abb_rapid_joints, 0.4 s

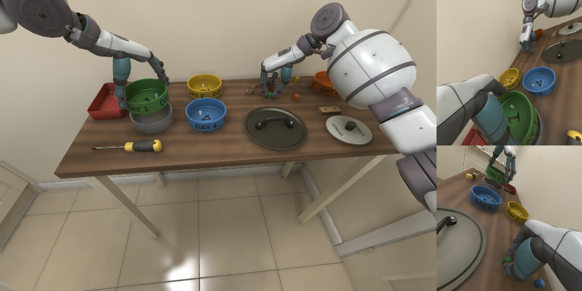R joints 104 20 -50 70 87 -86 -49, 865 -4 25, 1 1 -100, 0 100 1, 4, tips 21 38 153, 24 71 155, 9 55 82. L joints 18 104 21 127 86 -51 27, 624 352 113, 0 1 -100, -94 34 0, 119, tips 21 17 150, 30 -133 152, 6 -130 154. Torso joints 292. Base. Camera 249 22 397, 62 18 -76, 28 -96 0
T_ROB_R: MoveAbsJ [103.7,20.1,-50.2,70.5,86.9,-86.1,-48.5], vmax, fine, tool0;
T_ROB_R: g_MoveTo 4.1;
T_ROB_R: Set_thumb [21.0,38.4,152.8];
T_ROB_R: Set_index [24.1,71.2,155.3];
T_ROB_R: Set_middle [8.8,54.7,81.6];
T_ROB_L: MoveAbsJ [17.9,103.6,21.5,127.1,85.6,-50.9,27.4], vmax, fine, tool0;
T_ROB_L: g_MoveTo 119.0;
T_ROB_L: Set_thumb [21.2,16.9,149.7];
T_ROB_L: Set_index [30.4,-133.2,152.2];
T_ROB_L: Set_middle [5.9,-130.3,154.1];
Set_torso [291.7];
Set_base [0.0,0.0,0.0];

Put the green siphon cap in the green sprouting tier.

T_ROB_R: g_MoveTo 0.0;
T_ROB_R: Set_thumb [21.8,42.8,151.7];
T_ROB_R: Set_index [24.7,66.4,154.0];
T_ROB_R: Set_middle [8.7,54.6,81.7];
T_ROB_L: MoveAbsJ [16.1,103.7,20.5,127.3,83.6,-49.4,28.3], vmax, fine, tool0;
T_ROB_L: g_MoveTo 112.9;
T_ROB_L: Set_thumb [20.2,11.3,150.9];
T_ROB_L: Set_index [29.7,-123.9,155.4];
T_ROB_L: Set_middle [6.7,-123.8,155.0];
Set_base [0.0,-0.2,0.0];
